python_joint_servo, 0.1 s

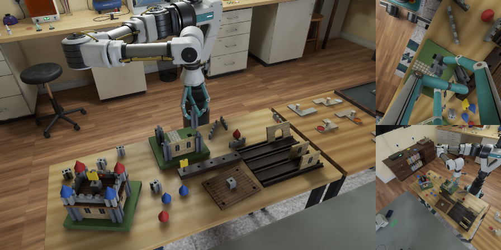R joints 102 70 -92 125 -84 93 -115, 365 -243 130, -4 1 -100, 99 -16 -4, 49, tips 0 53 154, 18 8 202, -19 8 202. Torso joints 276. Base. Camera 1082 -665 720, -69 38 -61, 51 86 -4
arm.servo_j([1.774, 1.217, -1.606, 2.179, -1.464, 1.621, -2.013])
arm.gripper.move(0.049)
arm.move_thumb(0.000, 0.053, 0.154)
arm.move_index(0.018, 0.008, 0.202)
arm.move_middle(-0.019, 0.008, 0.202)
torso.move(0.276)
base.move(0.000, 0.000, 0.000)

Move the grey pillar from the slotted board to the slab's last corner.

arm.servo_j([1.729, 1.255, -1.628, 2.179, -1.490, 1.601, -2.053])
arm.gripper.move(0.035)
arm.move_thumb(0.000, 0.053, 0.155)
arm.move_index(0.010, 0.006, 0.200)
arm.move_middle(-0.010, 0.006, 0.200)
